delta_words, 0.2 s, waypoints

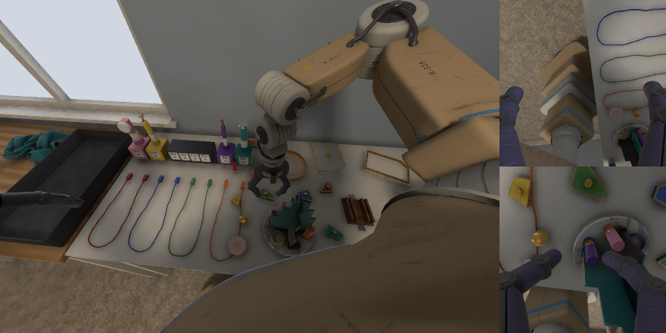R 60 465 261, 3 100 -8, 100 -2 6, 44, tips 0 -31 146, 0 29 147. L -340 287 69, 0 100 0, 20 0 98, 126, tips 0 75 146, 0 -74 147. Base. Head -29 52. Camera 608, 0 79 62, 100 0 0

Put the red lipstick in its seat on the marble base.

R left 16 down 1 away 25 tipaway 3 cw 23 tipright 1 open 2t500499500i500501500 L right 0 tipaway 0t500500500i500500500 B500500500
